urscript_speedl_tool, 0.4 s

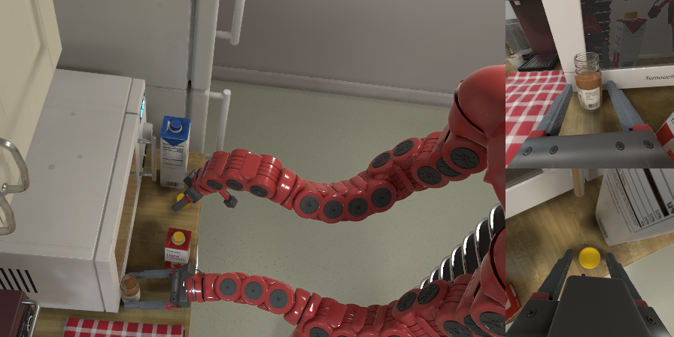R -14 1261 787, -35 91 22, 53 0 85, 59. L -114 1237 510, -97 25 0, 0 0 100, 62. Camera 1280, 11 81 58, 99 -14 0

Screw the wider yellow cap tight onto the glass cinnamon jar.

speedl(in_tool([-0.001, -0.001, 0.001, 0.00, 0.00, 0.00]), a=5) # right
rq_move(67) # right
speedl(in_tool([0.000, -0.001, 0.002, 0.00, -0.01, 0.00]), a=5) # left
rq_move(185) # left
